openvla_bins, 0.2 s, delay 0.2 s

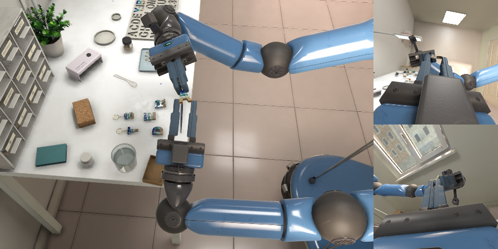R -13 -81 677, 20 79 -57, -93 34 15, 3. L -3 -38 664, 10 -99 2, 99 10 -1, 24. Camera 798, 1 -57 -82

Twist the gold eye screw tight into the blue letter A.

128 128 128 132 145 114 16 128 128 128 128 128 128 1
